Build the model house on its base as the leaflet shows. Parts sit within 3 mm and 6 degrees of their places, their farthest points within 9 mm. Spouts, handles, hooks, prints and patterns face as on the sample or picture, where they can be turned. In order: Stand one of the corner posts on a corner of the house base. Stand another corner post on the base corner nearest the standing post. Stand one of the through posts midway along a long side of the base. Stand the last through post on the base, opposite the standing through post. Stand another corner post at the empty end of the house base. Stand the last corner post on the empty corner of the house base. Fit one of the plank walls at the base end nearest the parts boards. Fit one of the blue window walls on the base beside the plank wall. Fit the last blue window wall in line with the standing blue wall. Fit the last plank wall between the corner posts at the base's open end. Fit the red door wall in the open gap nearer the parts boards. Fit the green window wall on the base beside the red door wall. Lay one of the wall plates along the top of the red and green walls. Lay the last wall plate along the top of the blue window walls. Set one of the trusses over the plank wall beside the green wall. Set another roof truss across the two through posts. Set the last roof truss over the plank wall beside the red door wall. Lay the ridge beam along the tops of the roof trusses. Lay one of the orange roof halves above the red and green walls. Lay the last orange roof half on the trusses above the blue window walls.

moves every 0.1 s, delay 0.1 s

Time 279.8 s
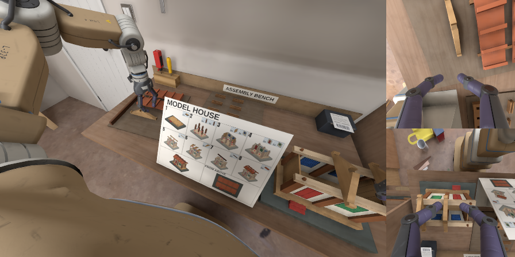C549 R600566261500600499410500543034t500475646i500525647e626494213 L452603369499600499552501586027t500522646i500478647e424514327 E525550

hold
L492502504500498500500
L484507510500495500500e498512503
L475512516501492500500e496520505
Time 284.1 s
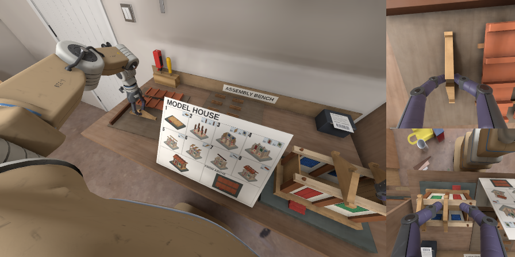C550 R600566260500600499410500543034t500475646i500525647e626494213 L430626385500600500533500594009t500512645i500486646e430538332 E525550

L502477497500501500500
L509466495500504500500
L517459491500508500500
L529458487500512500500
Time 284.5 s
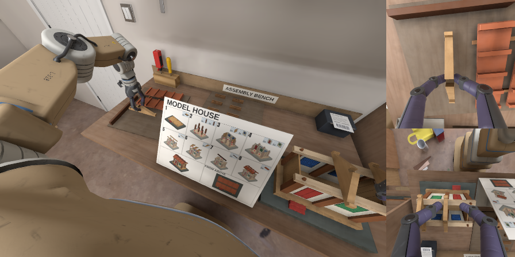C550 R600566260500600499410500543034t500475646i500525647e626494213 L433615385500600500537500593009t500512645i500486646e429532331 E525550

L538462484500513500500
L545467482500514500500
L548472482500514500500e519478498
L550475482499513500500e526480498
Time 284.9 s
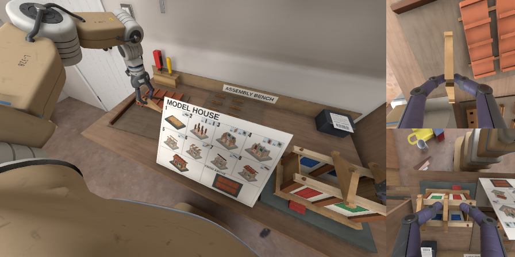C549 R600566261500600499410500543034t500475646i500525647e626494213 L449601379500600501555499584009t500512645i500486646e428521330 E525550

L551476482499514500500e532480497
L552477484500514500500e536481496
L550478486500513500500
L551478487500513500500
